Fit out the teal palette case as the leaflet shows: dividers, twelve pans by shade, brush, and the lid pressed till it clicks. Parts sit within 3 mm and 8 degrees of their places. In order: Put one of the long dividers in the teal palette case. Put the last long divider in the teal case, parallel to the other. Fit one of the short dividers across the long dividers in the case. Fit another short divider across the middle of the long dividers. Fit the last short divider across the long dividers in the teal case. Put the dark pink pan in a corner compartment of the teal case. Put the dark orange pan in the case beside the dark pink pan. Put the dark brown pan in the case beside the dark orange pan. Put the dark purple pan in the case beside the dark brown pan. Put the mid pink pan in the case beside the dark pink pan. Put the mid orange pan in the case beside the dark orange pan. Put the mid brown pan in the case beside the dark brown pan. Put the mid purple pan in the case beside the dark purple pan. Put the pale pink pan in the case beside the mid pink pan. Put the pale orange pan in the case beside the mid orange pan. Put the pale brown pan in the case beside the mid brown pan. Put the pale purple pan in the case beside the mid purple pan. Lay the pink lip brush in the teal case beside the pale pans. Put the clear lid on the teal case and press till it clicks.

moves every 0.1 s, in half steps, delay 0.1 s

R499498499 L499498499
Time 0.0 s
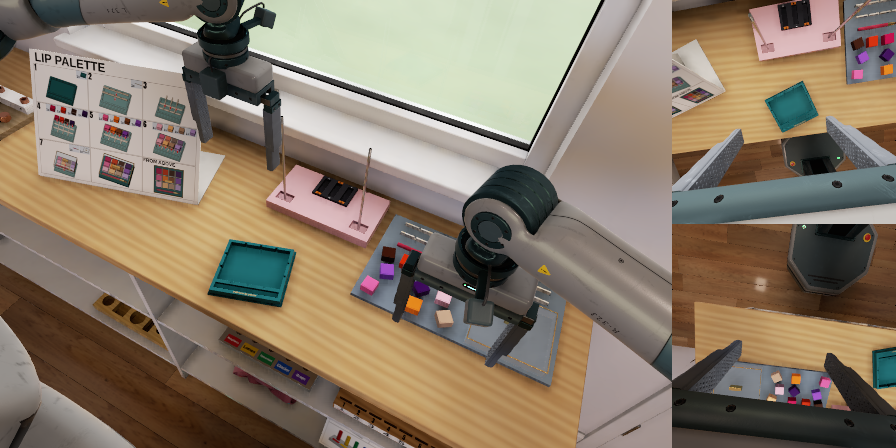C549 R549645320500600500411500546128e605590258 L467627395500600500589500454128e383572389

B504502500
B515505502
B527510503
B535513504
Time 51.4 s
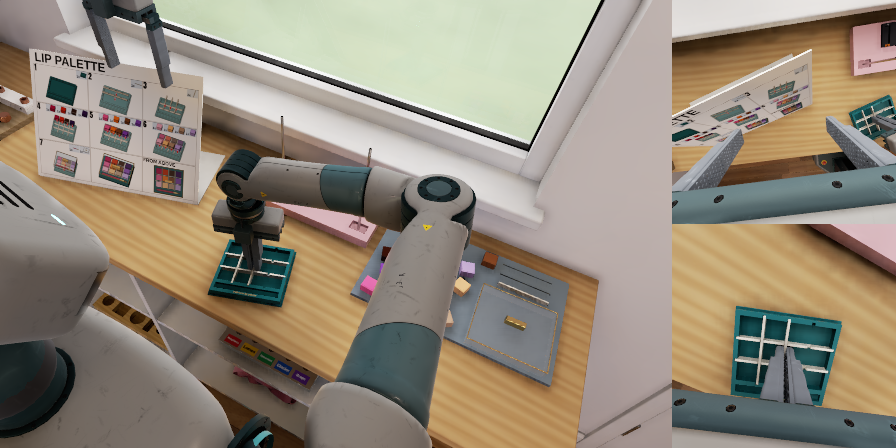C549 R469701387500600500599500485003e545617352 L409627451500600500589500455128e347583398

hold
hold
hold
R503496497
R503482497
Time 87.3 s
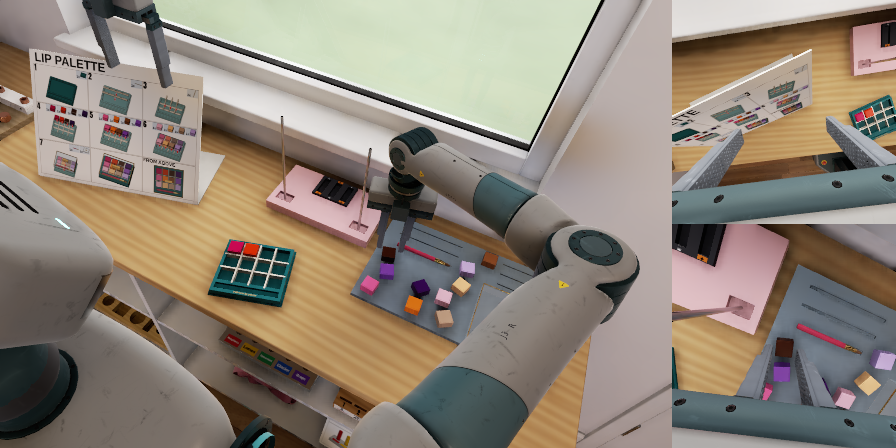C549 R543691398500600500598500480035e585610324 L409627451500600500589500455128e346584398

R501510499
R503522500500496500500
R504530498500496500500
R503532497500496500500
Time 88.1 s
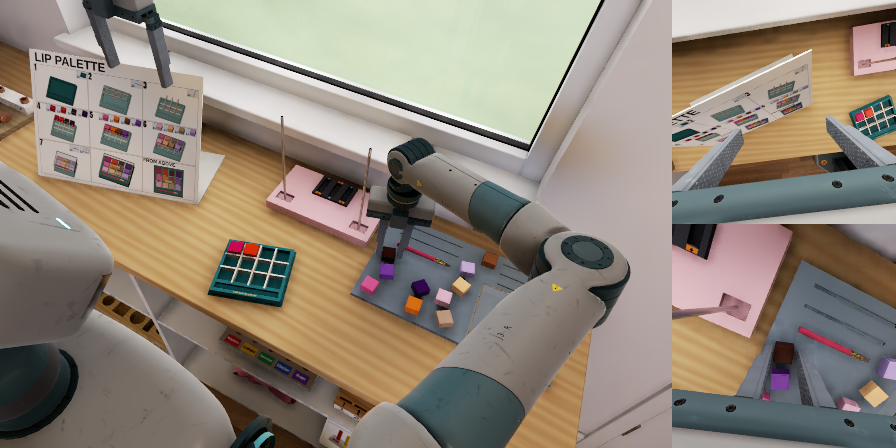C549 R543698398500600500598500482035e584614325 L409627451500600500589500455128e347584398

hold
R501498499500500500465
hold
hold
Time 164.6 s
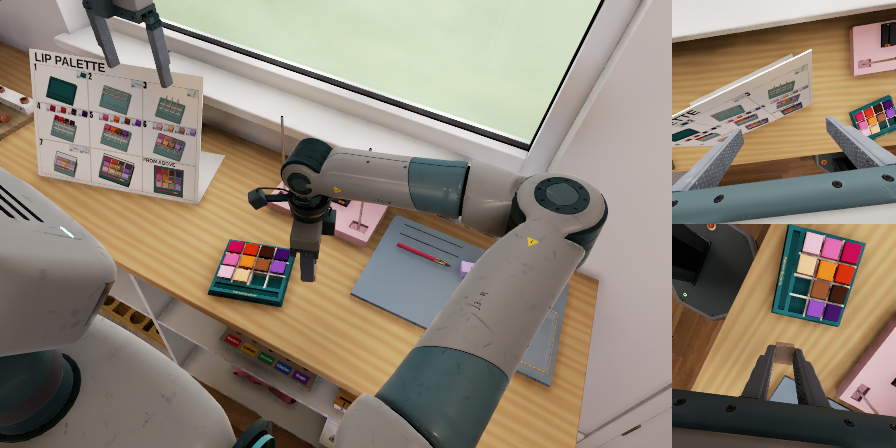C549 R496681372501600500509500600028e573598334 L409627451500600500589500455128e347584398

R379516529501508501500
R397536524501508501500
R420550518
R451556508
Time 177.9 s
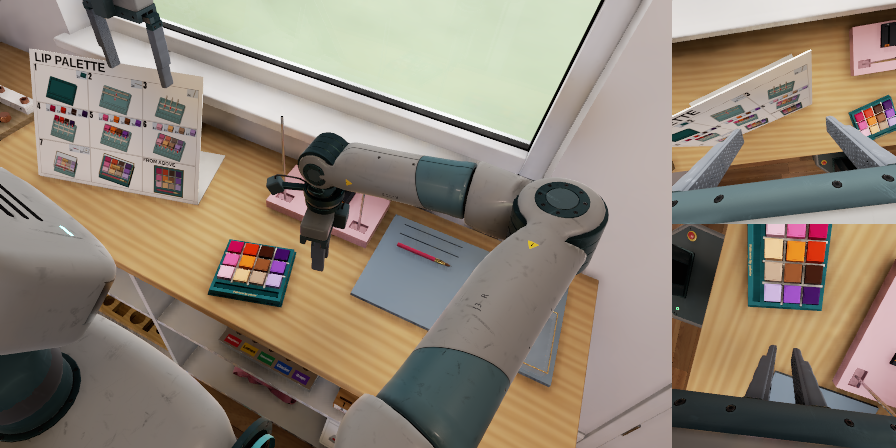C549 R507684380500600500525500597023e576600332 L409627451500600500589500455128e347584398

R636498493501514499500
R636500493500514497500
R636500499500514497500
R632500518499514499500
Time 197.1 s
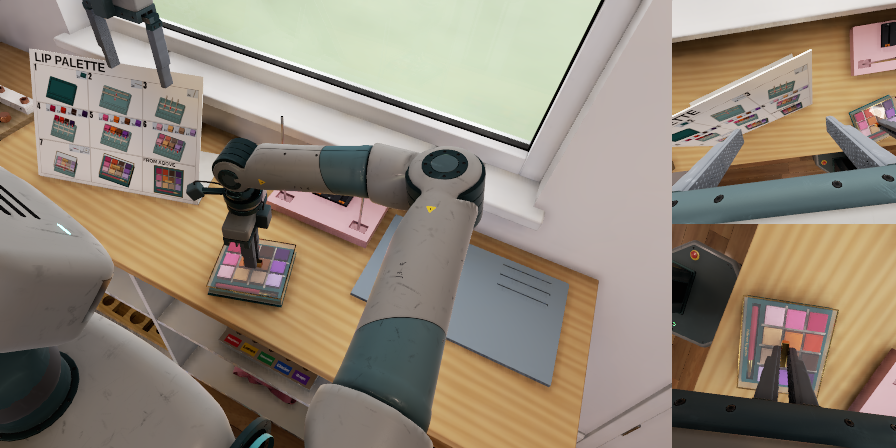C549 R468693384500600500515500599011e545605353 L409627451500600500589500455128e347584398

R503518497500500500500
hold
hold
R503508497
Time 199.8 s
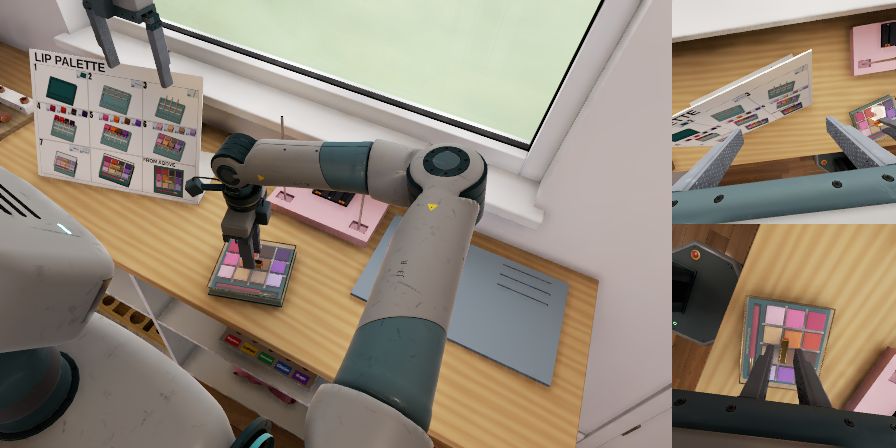C549 R469687384500600500515500599030e545600352 L409627451500600500589500455128e347584398

R500398497
R500414497
R500436497
R503462497
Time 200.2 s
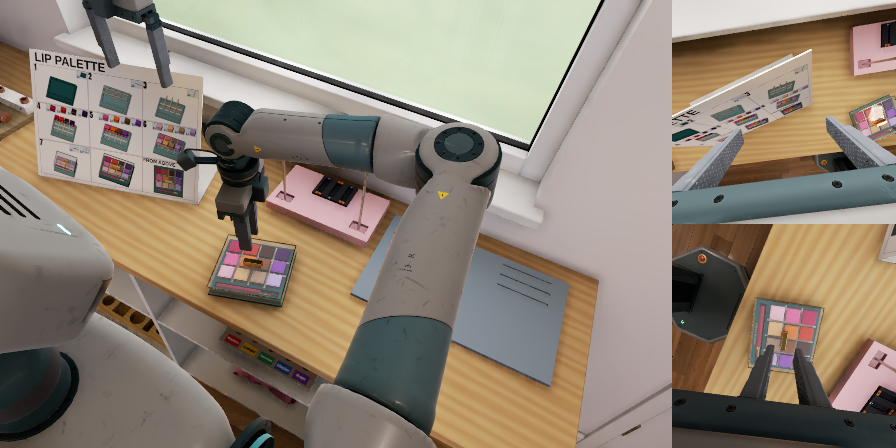C549 R468673384500600500515500599030e546593351 L409627451500600500589500455128e347584398

hold
hold
R501496496
hold
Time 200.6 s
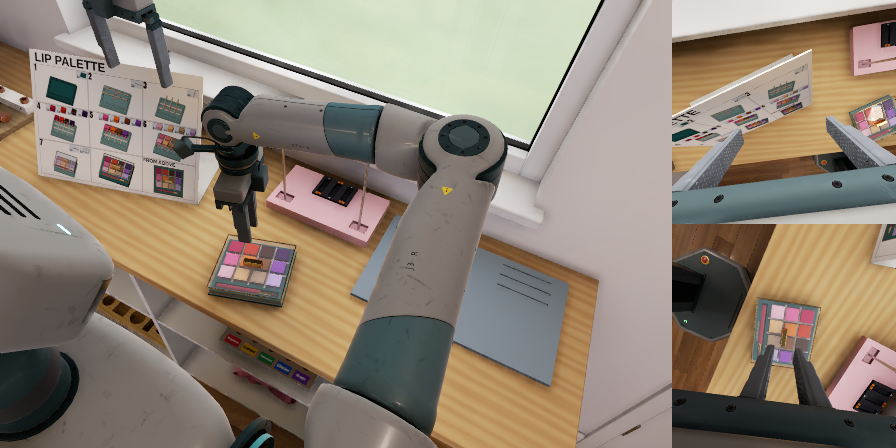C549 R469669384500600500515500599030e546590350 L409627451500600500589500455128e347584398

hold
hold
hold
hold
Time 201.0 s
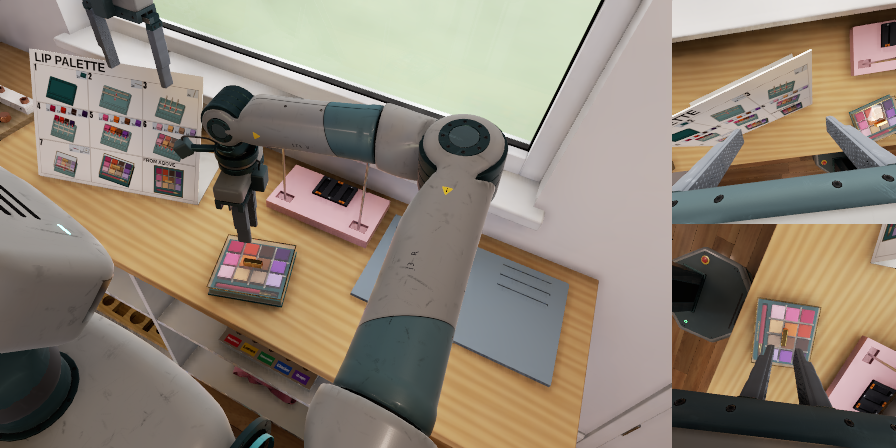C549 R469668384500600500515500599030e546590350 L409627451500600500589500455128e347584398

hold
hold
hold
hold
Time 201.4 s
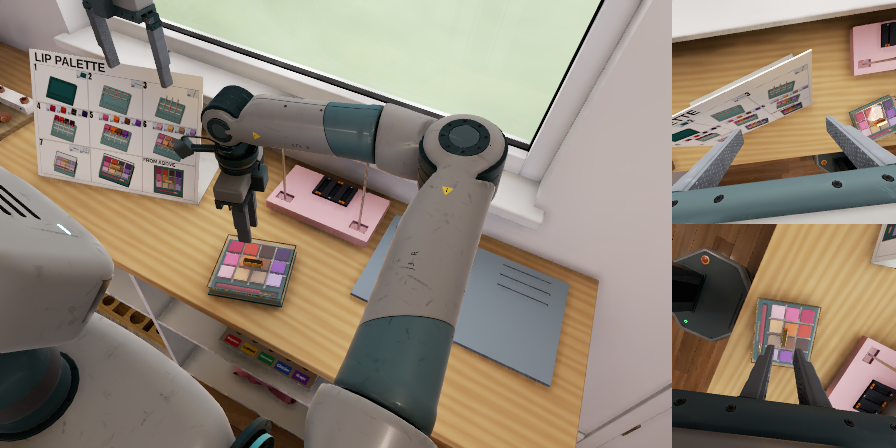C549 R469668384500600500515500599030e546590350 L409627451500600500589500455128e347584398

done
